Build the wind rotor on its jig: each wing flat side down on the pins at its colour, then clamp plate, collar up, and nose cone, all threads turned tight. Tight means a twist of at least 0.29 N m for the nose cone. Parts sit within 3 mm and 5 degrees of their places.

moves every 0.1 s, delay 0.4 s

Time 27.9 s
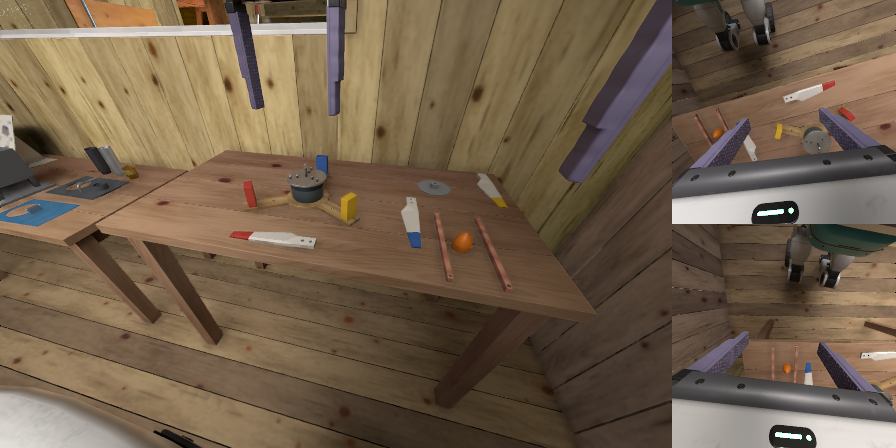C537 R573524291500600500406500535128e597476222 L486520350500600500406500535128e444481295 E520538

hold
R500498500 L500498500
R500491500e500491500 L500491500e500491500
R500483500e500482500 L500483500e500482500
R500477500e500478500 L500477500e501479500
R500475500e499479501 L500475500e503480500
R500477500e499480501 L500477500e502480500
R500480500e500480500 L500480500e500480500
R500481500e500480500 L500481500e500480500
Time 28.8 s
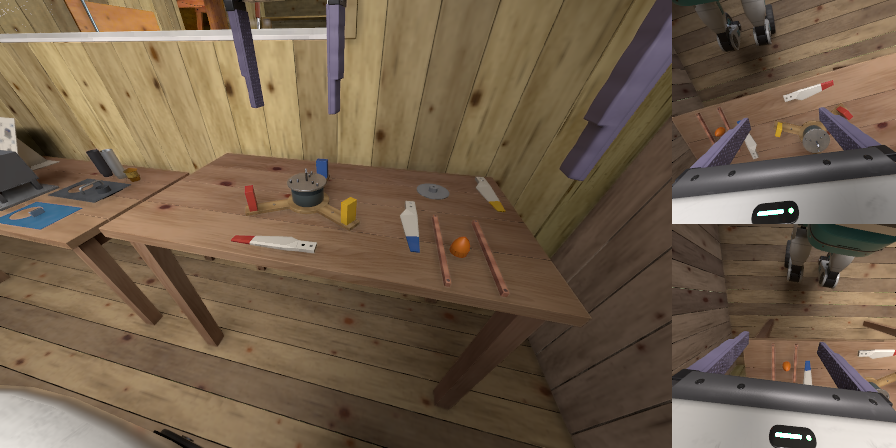C537 R573523291500600500406500535128e596476223 L486519350500600500406500535128e445481295 E520538

R500480500e500480500 L500481500e500481500
R500483500e501481499 L500484500e498481500
R500491500e502485499 L500491500e495484500
hold
hold
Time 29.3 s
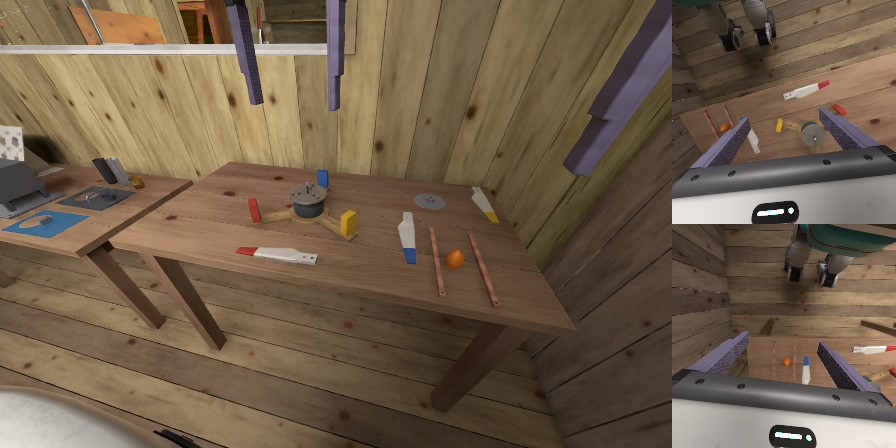C537 R573522291500600500406500535128e596476223 L486518350500600500406500535128e445481295 E520538

hold
hold
L500499500
B503500496
B511500485
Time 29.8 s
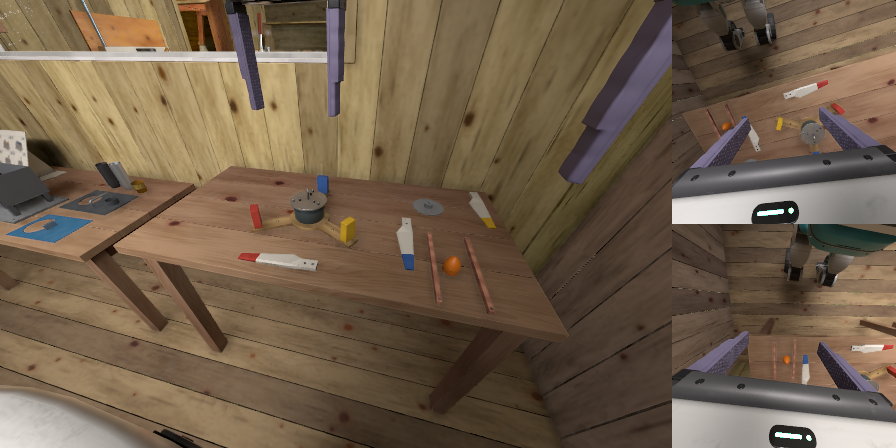C537 R573524291500600500406500535128e597476222 L486520350500600500406500535128e444481294 E520538

B522499470
L503501502 B532499456
R503501501 B539498444
B545497436
L501500500 B549497432
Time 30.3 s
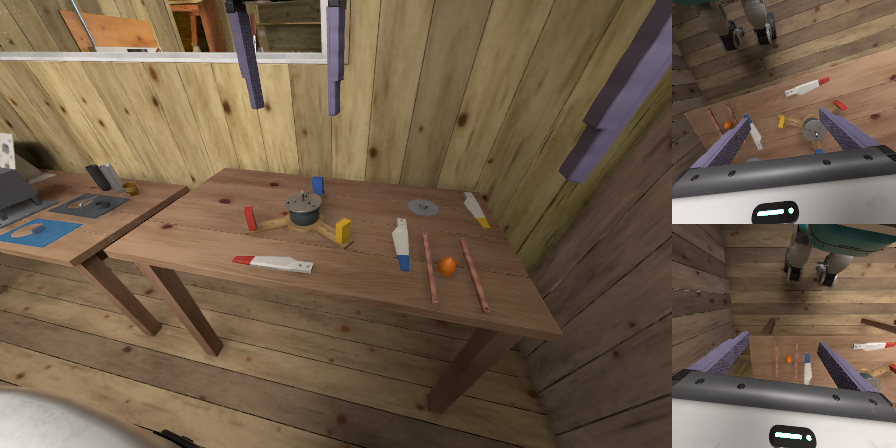C537 R573524291500600500406500535128e597476223 L486520350500600500406500535128e445481295 E520538

B550497431
B548497432
B544497438
B537498447
B529499458
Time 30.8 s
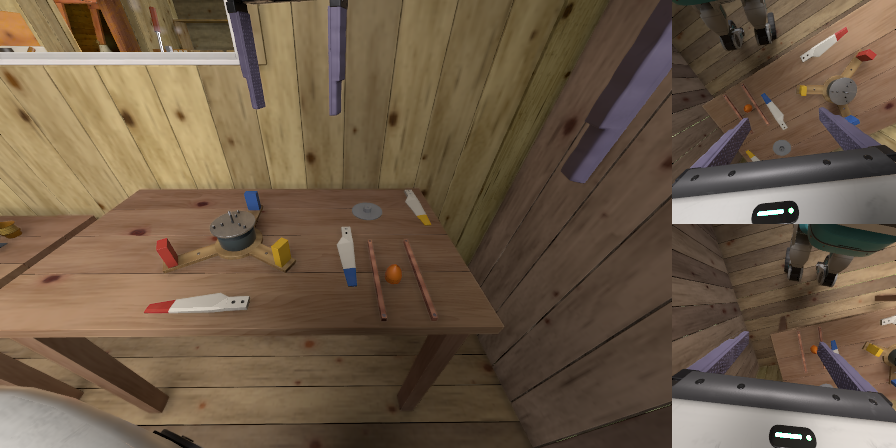C537 R574524291500600500406500535128e597476222 L487520350500600500406500535128e445481294 E520538

B520499471
R498499499 L498499499 B509500486
L498499499 B503500493
L497499498 B505500487
B511500474
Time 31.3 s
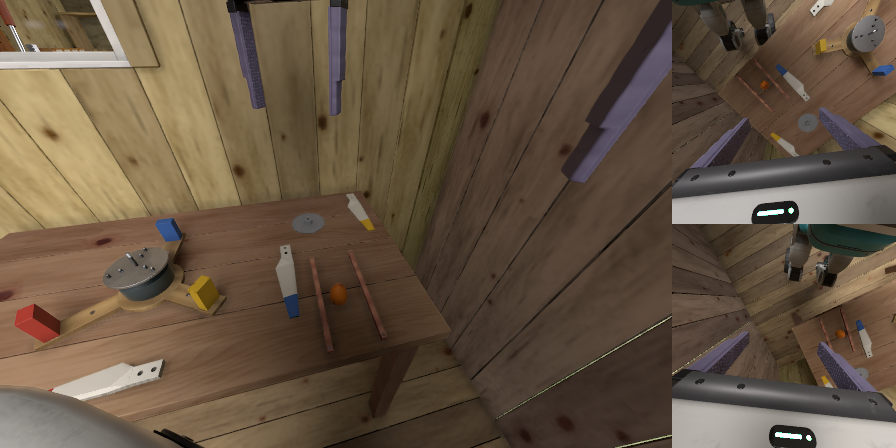C538 R574524291500600500406500535128e597476222 L487520350500600500406500535128e445481294 E520538

L503501502 B517499460
B521499449
L502500500 B525499440
R501500499 B528499434
B529498429
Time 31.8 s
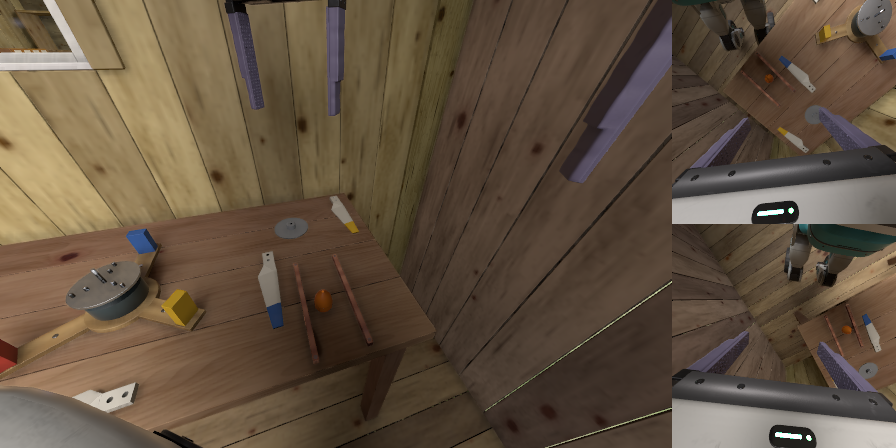C537 R573524291500600500406500535128e597476222 L486520350500600500406500535128e444481295 E520538

L501500500 B530498427
L501499499 B530498426
B529498429
B527498434
B524498441
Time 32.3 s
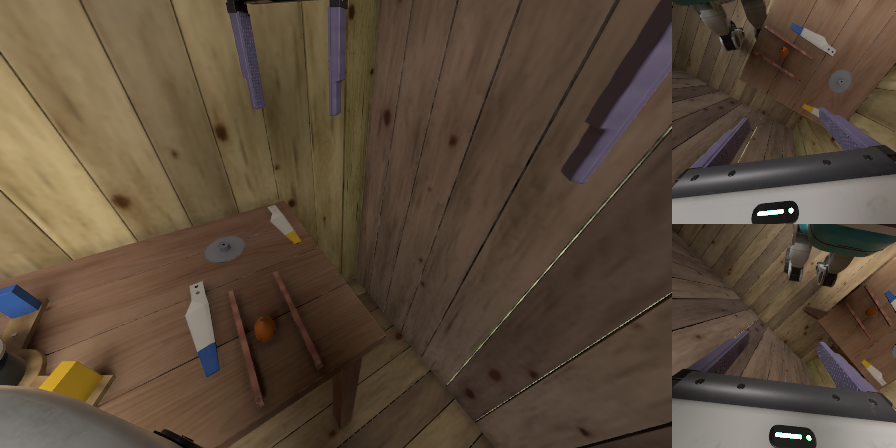C537 R574524291500600500406500535128e597476222 L487520350500600500406500535128e445481295 E520538

B521499449
B516500460
B511500472
R498499500 L498500499 B506500485
L498500499
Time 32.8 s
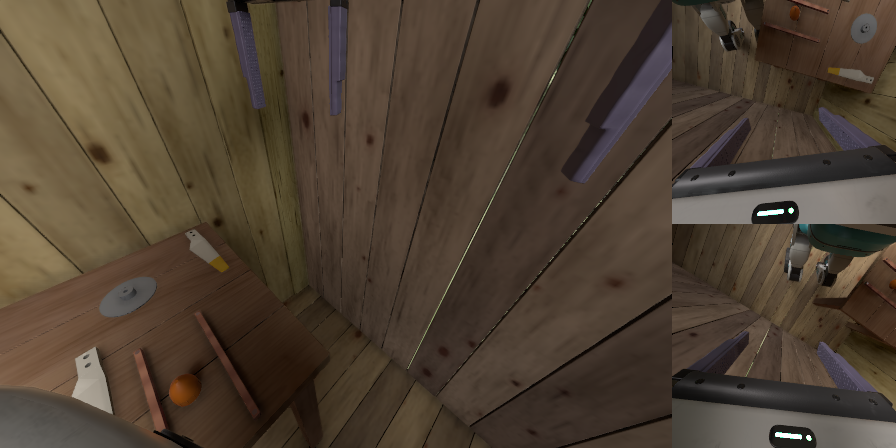C537 R574524291500600500406500535128e597476222 L487520350500600500406500535128e445481295 E520538

hold
R499500500
hold
hold
hold
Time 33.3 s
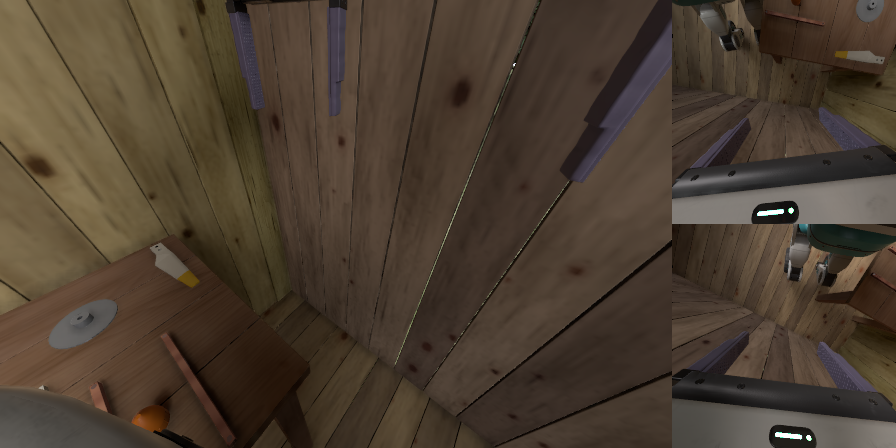C537 R573524291500600500406500535128e597476222 L486520350500600500406500535128e444481295 E520538

hold
L491508502500497500460
L480516504500494500460e473506504
L470524505500491500460e460513509
L464529507500488500460e455518510
L461532508500487500464e457519506
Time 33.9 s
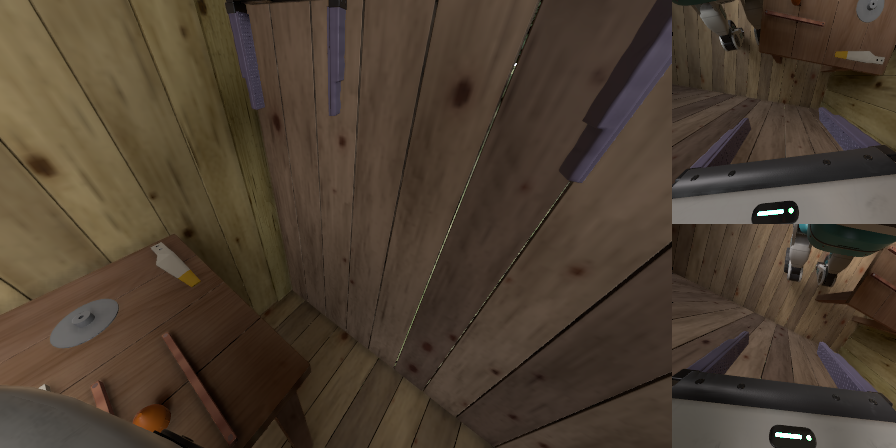C537 R573524291500600500406500535128e597476222 L486521350500600500406500534128e442481295 E520538

L460532508500487500500e460521504
L460532507500487500500
L460532507500488500500
L460532507499488500500e468524500
L460532508500487500500e470526500
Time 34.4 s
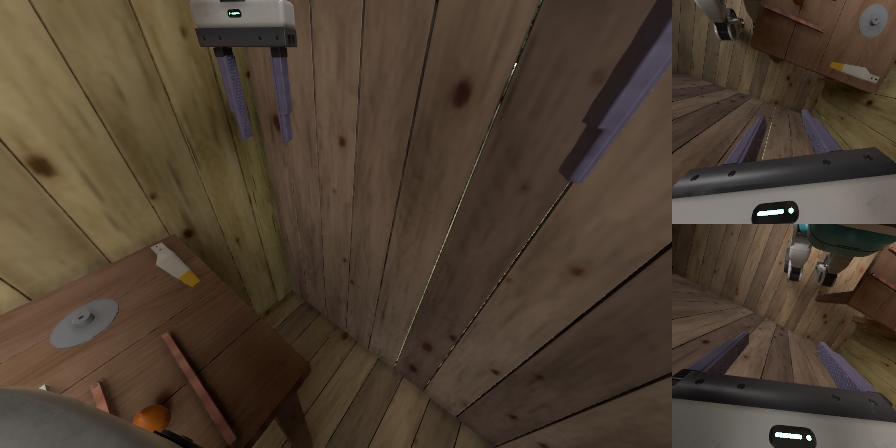C537 R573524291500600500406500535128e597476222 L467536354500600500401500514060e419490298 E520538

L460533508500487500500
L461532507500487500500e475526497
L461532507500487500500
L460532507500487501500
L460532508500488501500e482525496
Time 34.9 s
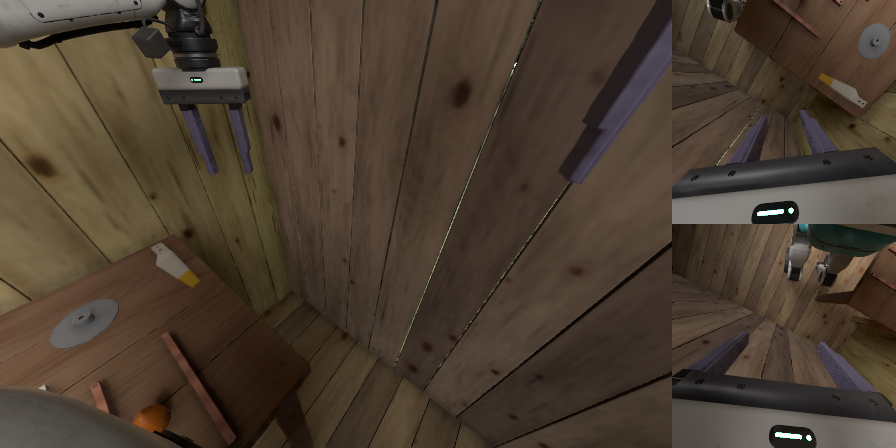C537 R573524291500600500406500535128e597476222 L445554358500600500401500490060e402503297 E520538

L460532508500488500500e483527496
L460533508500487500500e485525495
L461532508500487500500
L461532507500487501500
L460532508501487501500
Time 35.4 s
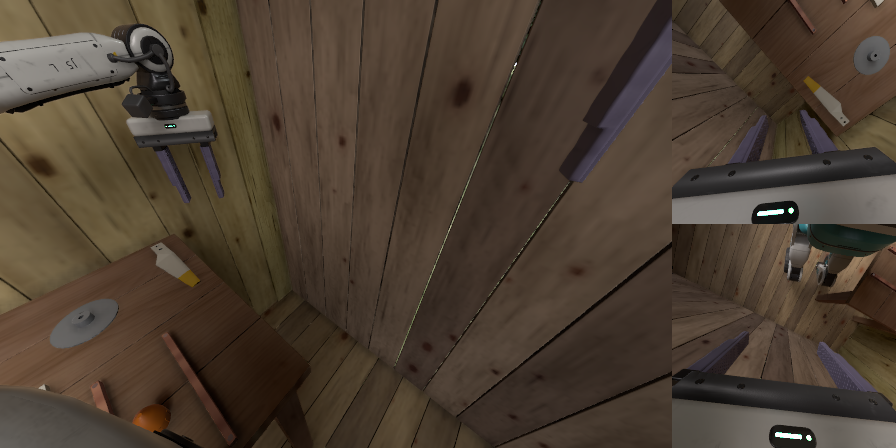C537 R573524291500600500406500535128e597476222 L423572362500600500406500466060e390518295 E520538

L460532508501487500500
L460532507500487500500
L460532508500488501500
L461532508500488501500e503515506
L461532508501487500500e504517508
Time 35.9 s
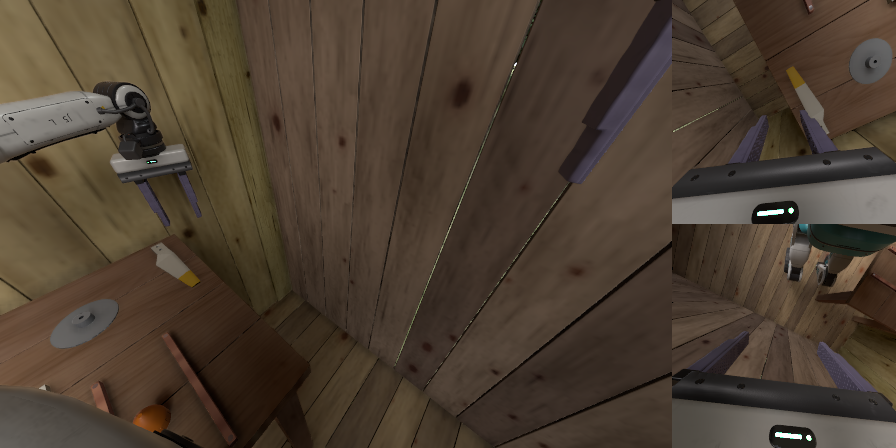C537 R573524291500600500406500535128e597476222 L401590367500600500418500443060e386527293 E520538

L462530507501488500500
L470524506501491501500
L479517505500493501500
L489508503
L497502502501499501500
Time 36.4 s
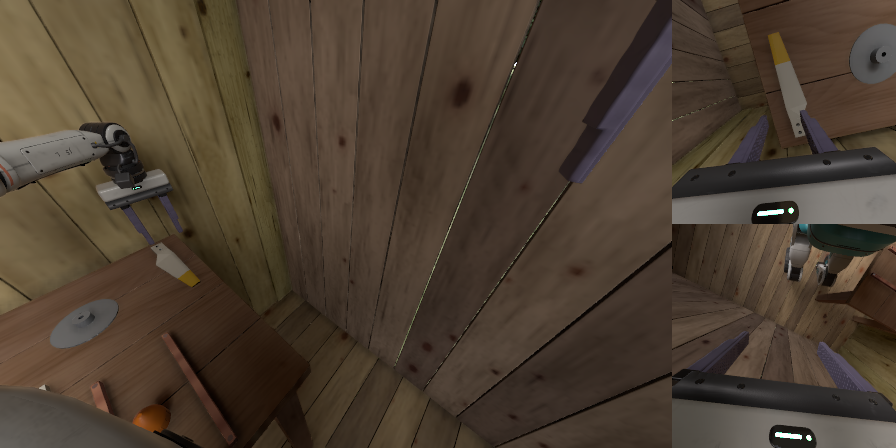C537 R573524291500600500406500535128e597476222 L379608371501600500434500425060e388535297 E520538

hold
hold
L500508499
L499515498
L499517499
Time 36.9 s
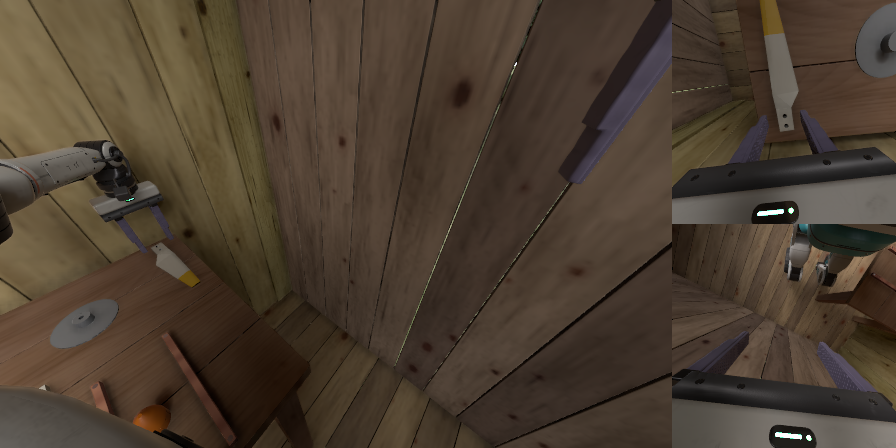C537 R573524291500600500406500535128e597476222 L371615372500600500441500419060e391537300 E520538

L500514500500500499460
L501509501500500500460
L500504500500500500460
L500501500500500500470
hold
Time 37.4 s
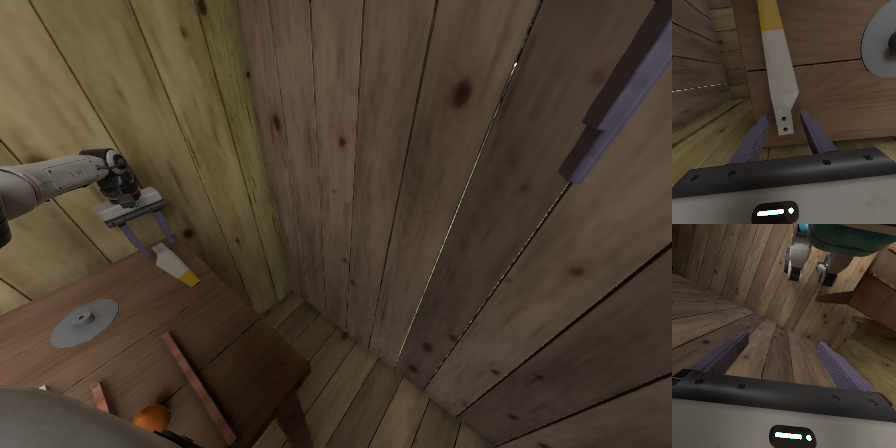C537 R573524291500600500406500535128e597476222 L371621372500600500441500419060e392540301 E520538

L500500500500500500490
L500500500500500500490
L500498500
L500489500
L500479500
L501472500
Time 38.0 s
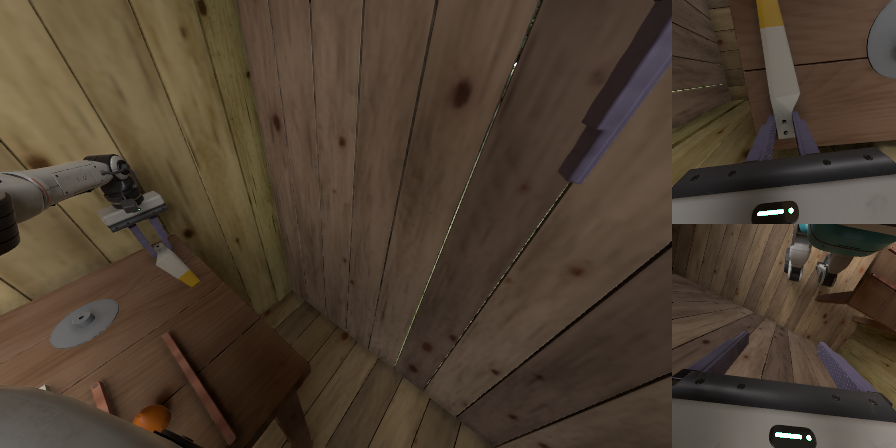C537 R573524291500600500406500535128e597476222 L371622372500600500441500419030e392540301 E520538

L500471499
L500482499
L500495500
hold
hold
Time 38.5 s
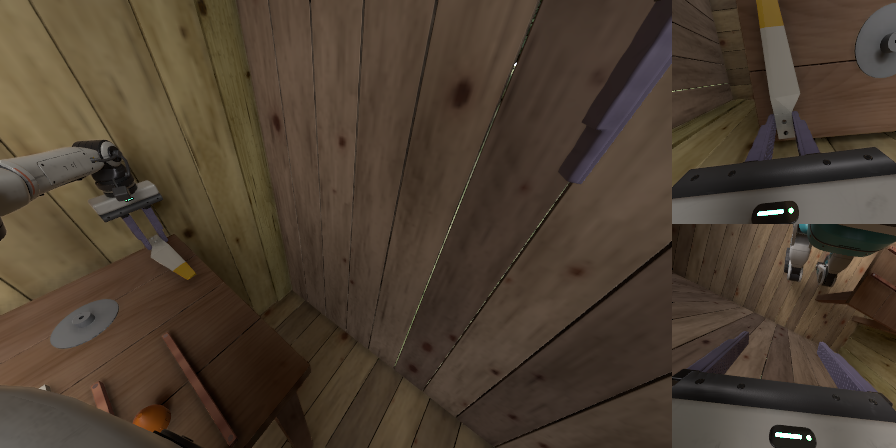C537 R573524291500600500406500535128e597476222 L371611372500600501441500419030e390536299 E520538

L500486500
L500470500
L501458500
L501452500499500500500
L500457500
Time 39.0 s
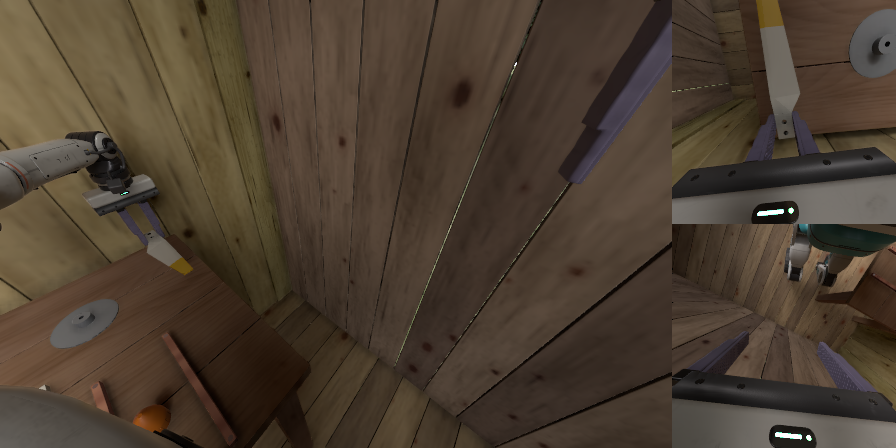C537 R573524291500600500406500535128e597476222 L371607372500600500441500419030e390535299 E520538

L500468500
L500484500
L500495500
hold
hold
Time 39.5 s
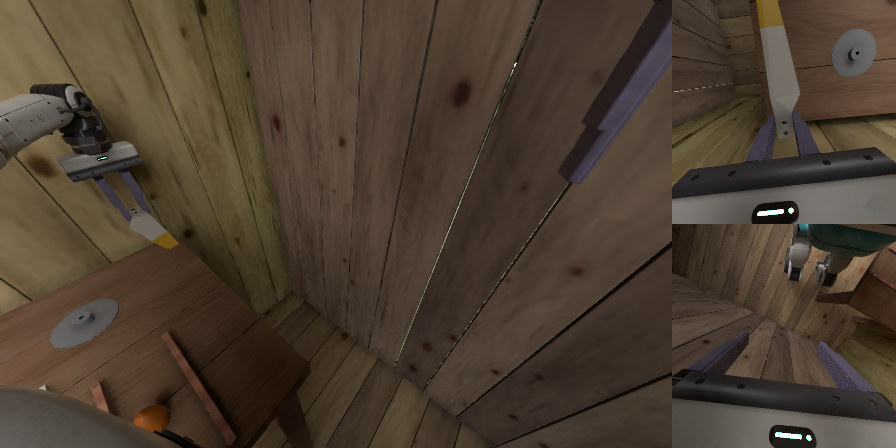C537 R573524291500600500406500535128e597476222 L371585372500600500441500419030e394527301 E520538

B499500501
B496500507
B489500517
B480499530
R498499499 L498500497 B472499541
L498500497 B465499552
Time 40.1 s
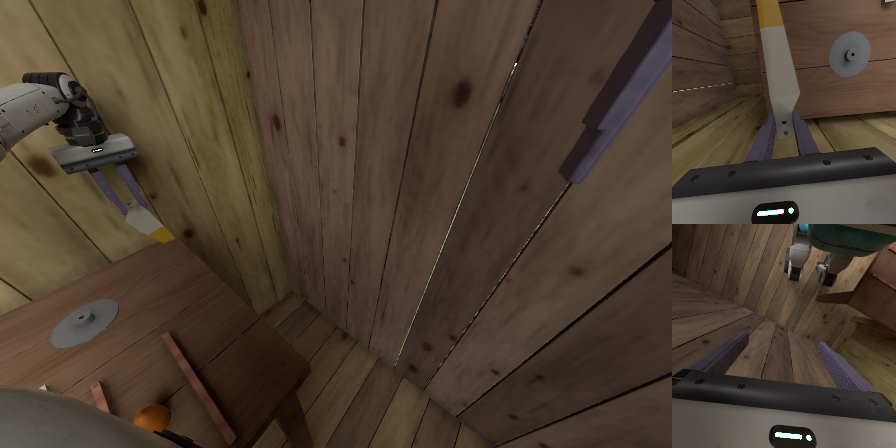C537 R573524291500600500406500535128e596476222 L371584372500600500441500419030e394526301 E520538

L498500499 B460498560
B456497567
B453497571
L500499499 B451497574
R499500500 B450496575
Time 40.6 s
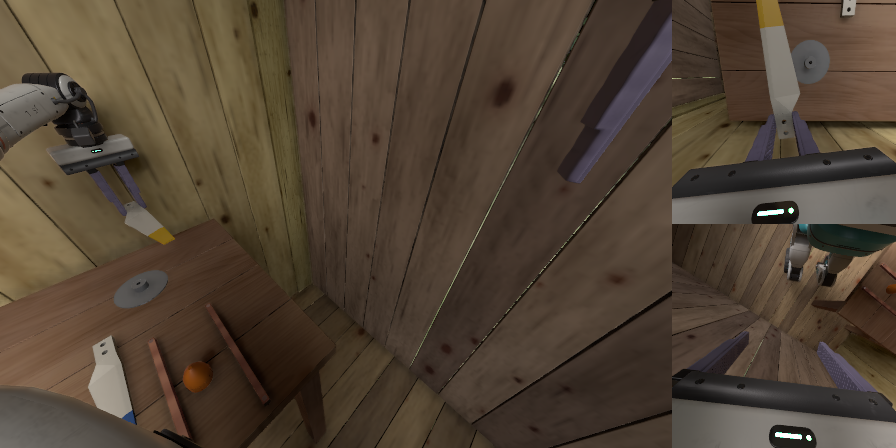C538 R573524291500600500406500535128e595476223 L370584372500600500441500419030e391527296 E520538

B451496573
B454497569
B459498564
B464498556
B469498547
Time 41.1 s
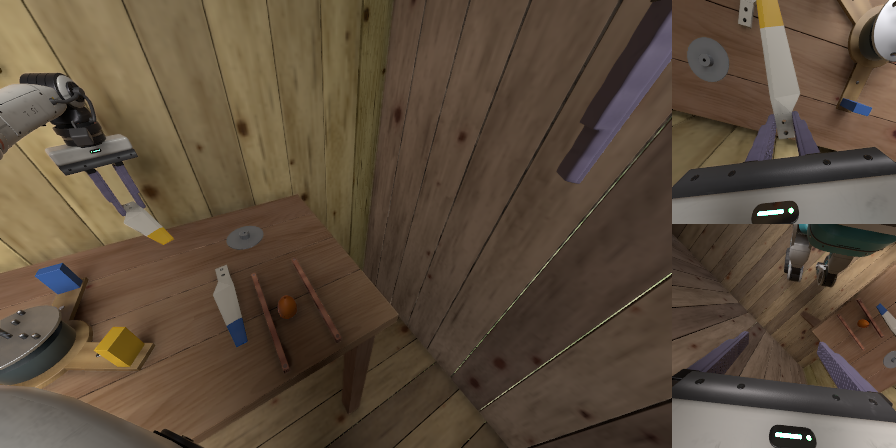C537 R573524291500600500406500535128e595476223 L370584371500600500441500419030e390527296 E520538

R502500500 L502499500 B476499536
R502500500 L502500501 B484500524
L502501502 B492500512
R502501501 L503500502
hold
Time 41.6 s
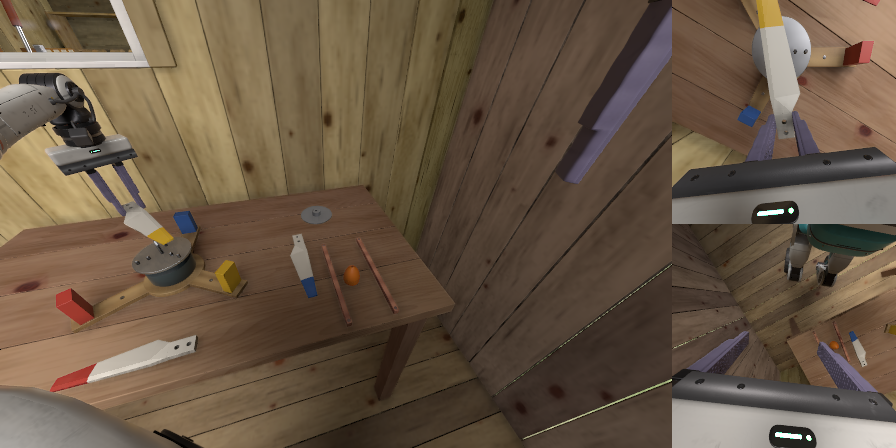C537 R573524291500600500406500535128e596476223 L370584372501600500441500419030e392527299 E520538

L500500500
hold
hold
hold
L502500499
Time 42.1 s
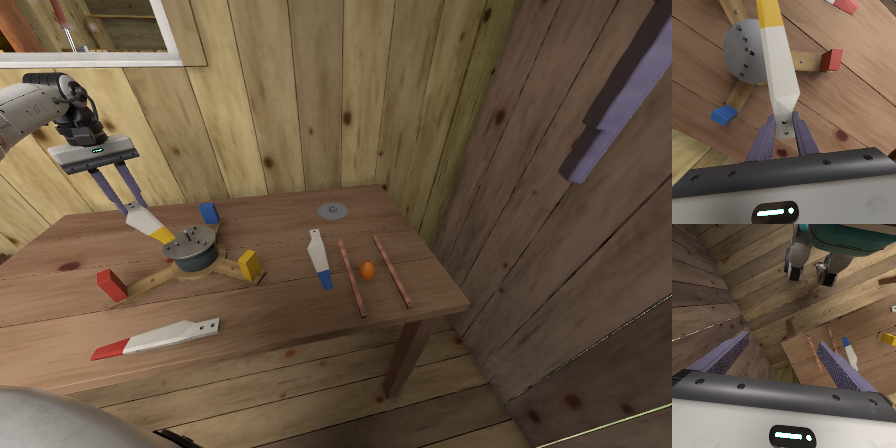C537 R573524291500600500406500535128e597476222 L371584372500600500441500419030e394526301 E520538

L512501496500498500500
L525501493500495500500
L538502489500492500500
L547503486500491499500
L552504485500491499500
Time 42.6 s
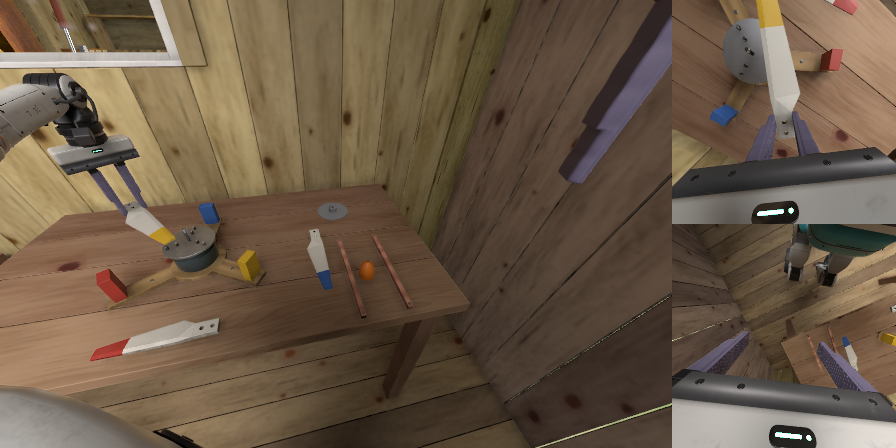C537 R573524291500600500406500535128e597476222 L372584372500600500441500419030e392527299 E520538

L553504484500490499500
L553504484499490498500
L550505485499490498500
L541505489499492499500e502496501
L530505492499495499500
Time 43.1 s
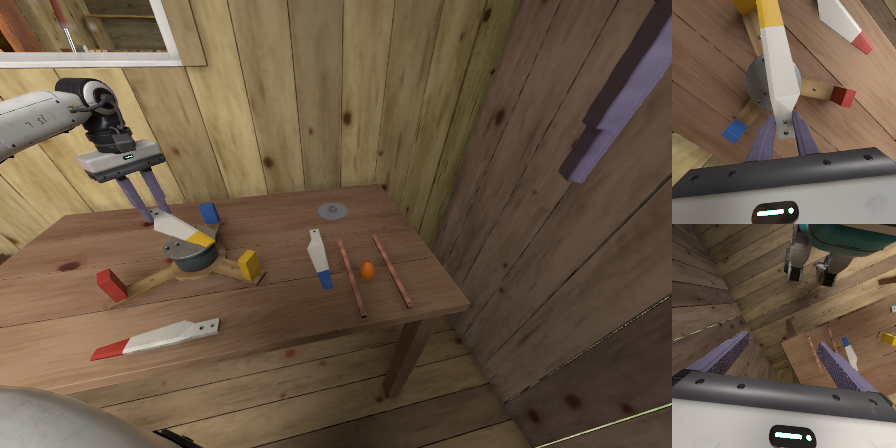C537 R573524291500600500406500535128e597476222 L395586365499600501455500411030e383530291 E520538

L516503496500497499500
L505502498
hold
hold
hold
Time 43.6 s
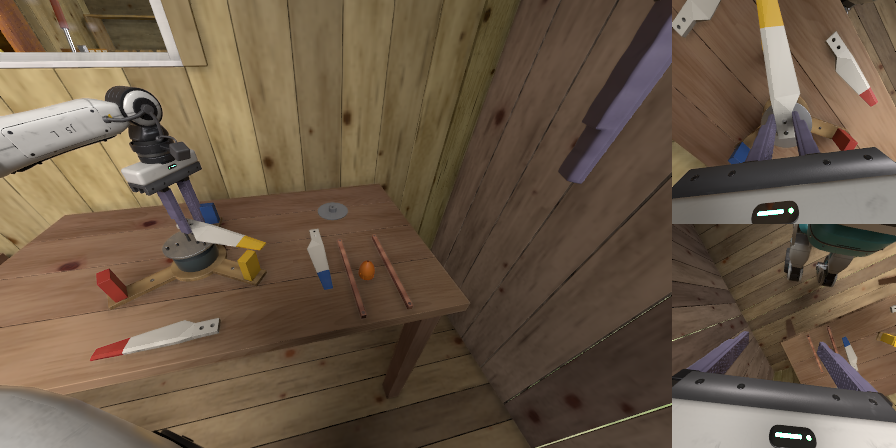C537 R573524291500600500406500535128e597476222 L416588359500600500468500405030e384529291 E520538

hold
L500511501
L500522501
L500523501
L500518500
L500513500
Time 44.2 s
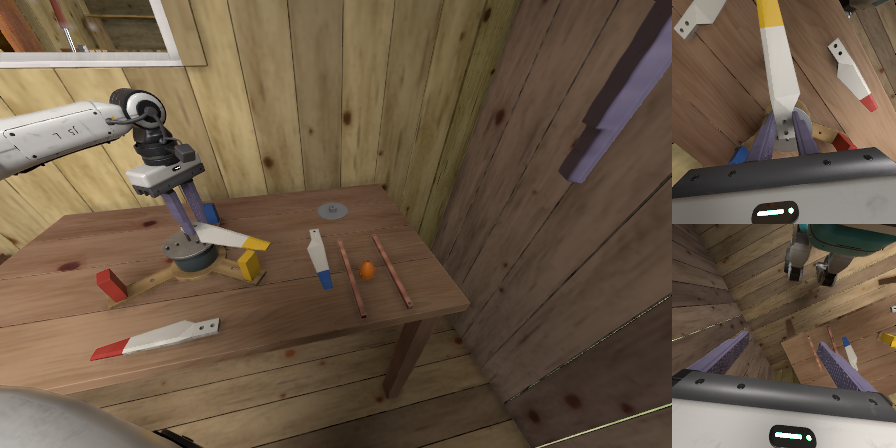C537 R573524291500600500406500535128e597476222 L417589358500600500469500405030e384530291 E520538

L500510500
L500509500
L500508500
L500505500
hold
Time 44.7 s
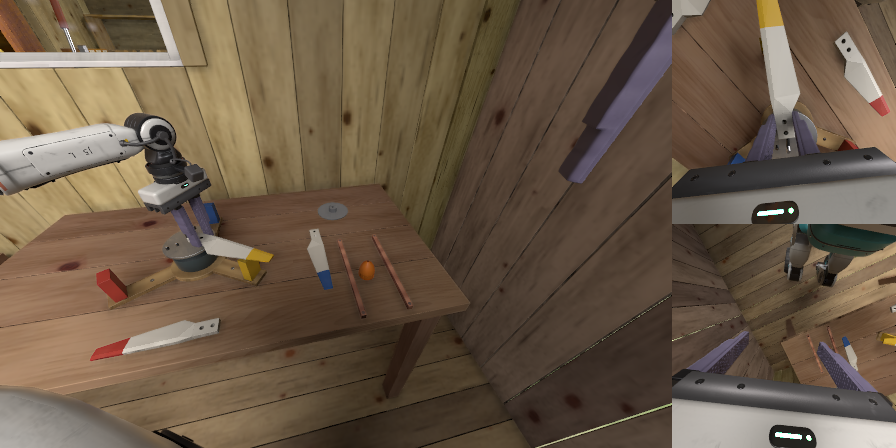C537 R573524291500600500406500535128e597476222 L417600359500600500469500405030e383532291 E520538

hold
L500502500500500500523
hold
hold
hold
hold
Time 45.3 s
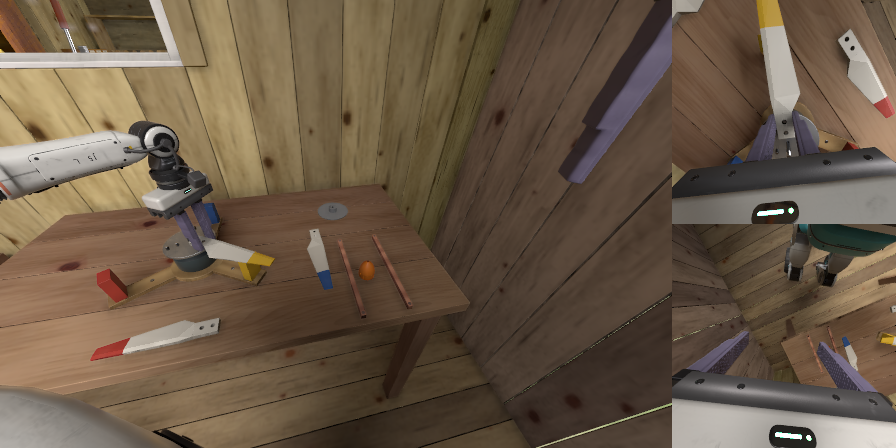C537 R573524291500600500406500535128e597476223 L417602359500600500469500405030e383532291 E520538

hold
L500498500
L501489501500501500500
L505480502500502500507
L516482506500506500500
L526491511500511500500
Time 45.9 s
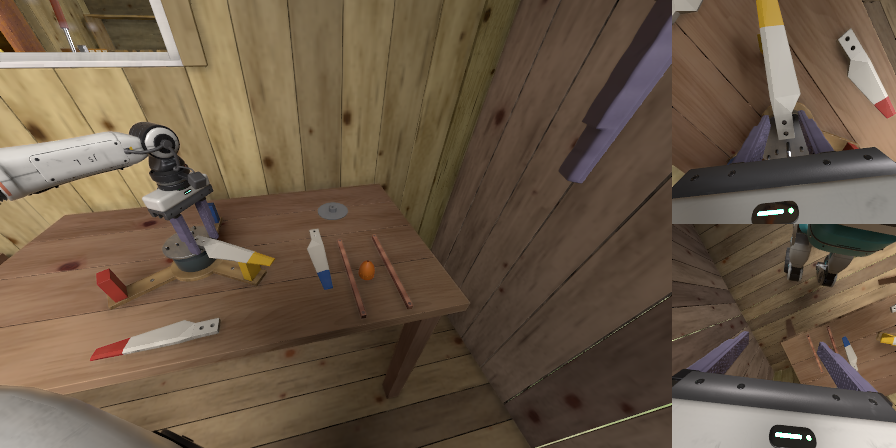C537 R573524291500600500406500535128e597476222 L417602359500600500469500405053e383532291 E520538

L536498516500515500500
L543501518500518500500e529487526
L546503519500519500500
L546504520500519500500
L545510519500519500500
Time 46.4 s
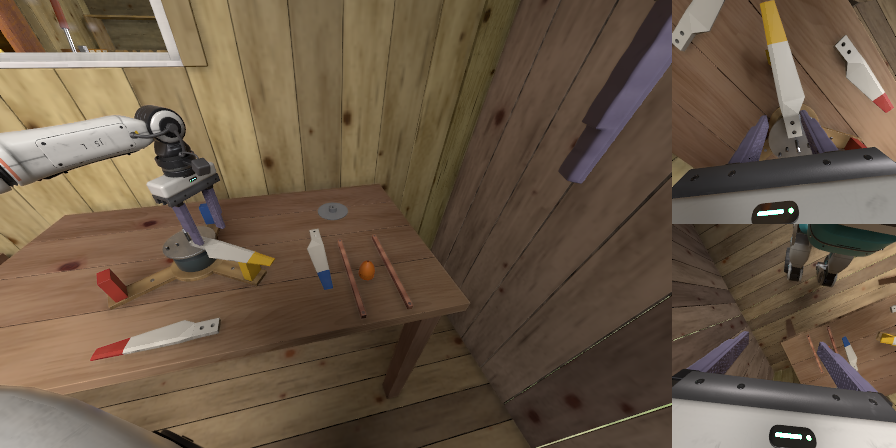C537 R573524291500600500406500535128e597476222 L426595362500600500457500410060e390528298 E520538

L544516518501518500500
L543518518501518500500
L542519518500518500500
L542519518500517499500
L542519518501517499500
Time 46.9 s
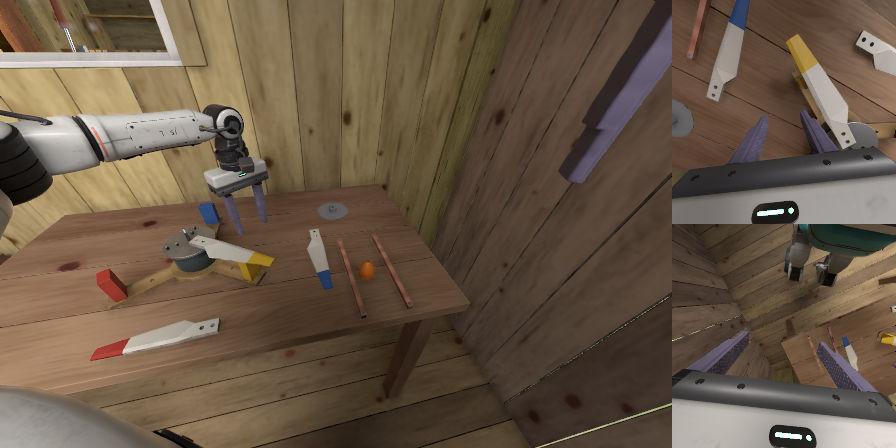C537 R573524291500600500406500535128e597476222 L451599373500600499428499431060e410526313 E520538

L541518518501517500500
L539517517501516500500
L531514513501513500500
L521510510501509500500
L510505506
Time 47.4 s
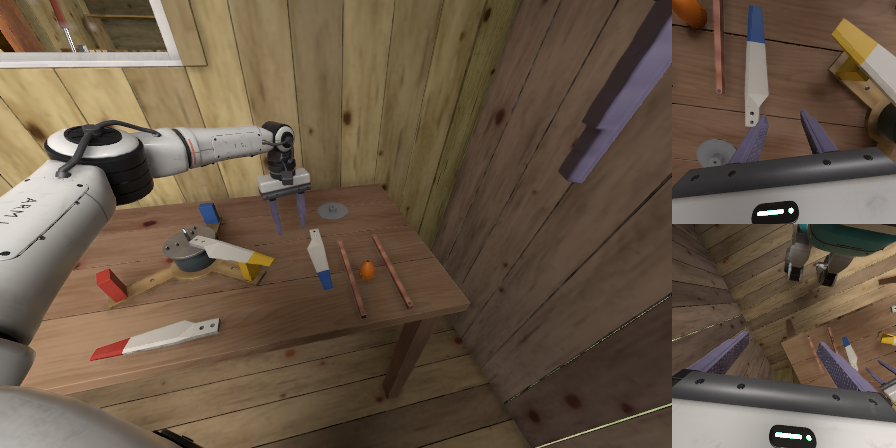C537 R573524291500600500406500535128e597476222 L474609383500600499409500459060e437534321 E520538

L503501502501501500500
hold
hold
hold
hold
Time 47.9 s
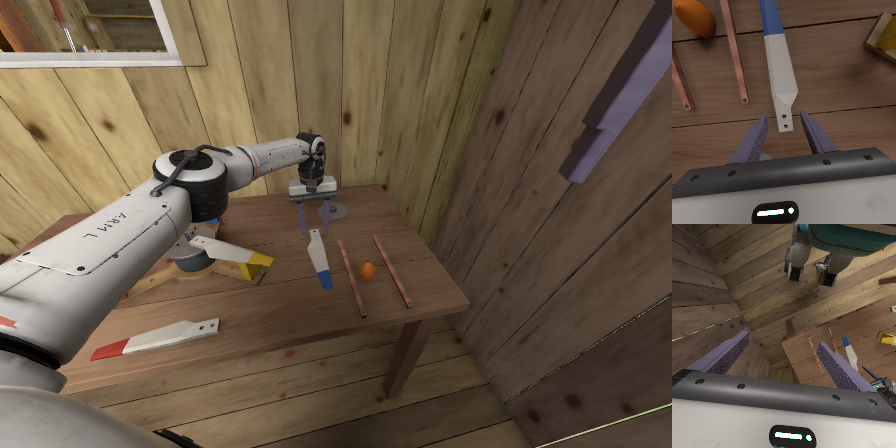C537 R573524291500600500406500535128e597476222 L487615388500600499403500476060e452539322 E520538

L499508500
L499515500
L499517500
L500514500500500500460
L500509500500500500460
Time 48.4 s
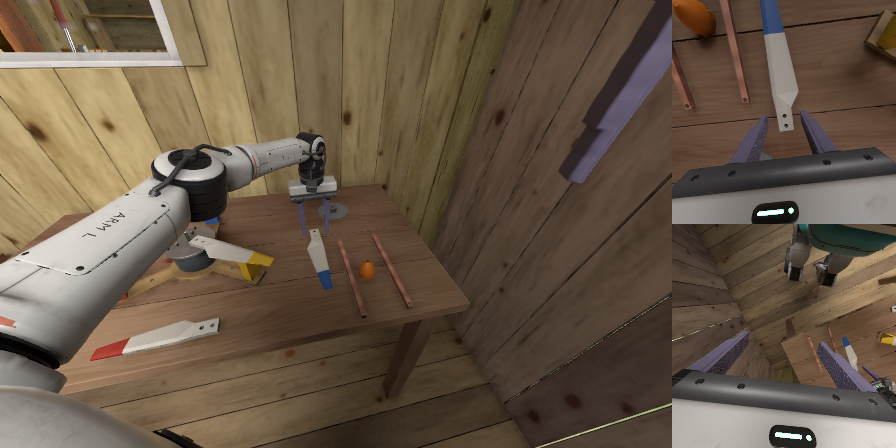C537 R573524291500600500406500535128e597476223 L487616388500600500403500476060e452540322 E520538

L501503500500500500460
hold
hold
L500500500500500500460
L500500500500500500490
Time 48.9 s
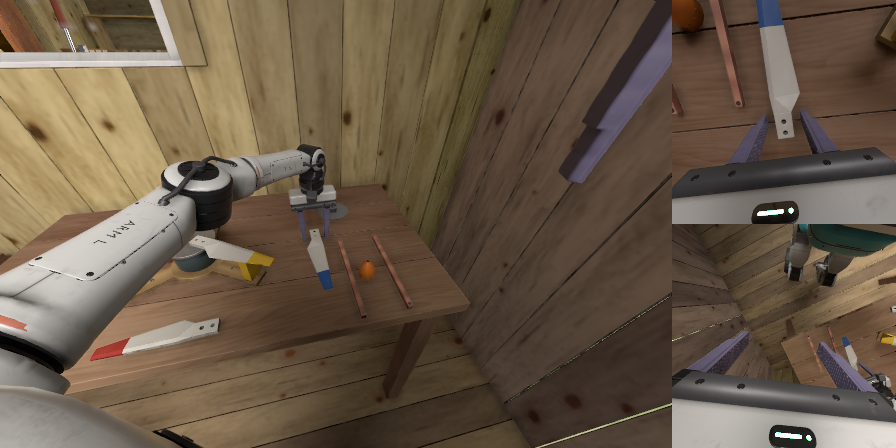C537 R573524291500600500406500535128e597476222 L487622388500600500403500476060e453543322 E520538

L499499500500500500490
L499490500500500500490
L500478500
L500471500
L500472500
